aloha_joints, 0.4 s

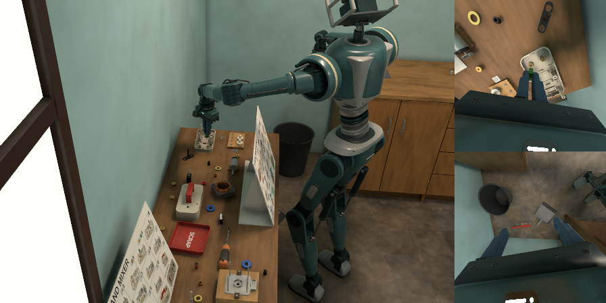R joints 60 59 -69 69 -103 81 -48, 499 -460 130, -1 -1 -100, -83 55 1, 92. L joints 76 54 -101 78 -93 67 116, 499 366 100, 0 -1 -100, 100 1 0, 8. Torso joints 474. Base. Camera -889 1630 1275, 58 -59 -56, -70 -71 2
[1.333, 0.939, -1.767, 1.356, -1.625, 1.161, 2.019, 0.07, 1.041, 1.022, -1.199, 1.202, -1.794, 1.405, -0.835, 0.84, 0.474, 0.000, 0.000, 0.000]

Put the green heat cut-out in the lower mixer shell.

[1.302, 0.772, -1.723, 1.064, -1.574, 1.180, 2.400, 0.00, 1.040, 1.022, -1.199, 1.202, -1.794, 1.405, -0.835, 0.84, 0.474, 0.000, 0.000, 0.000]
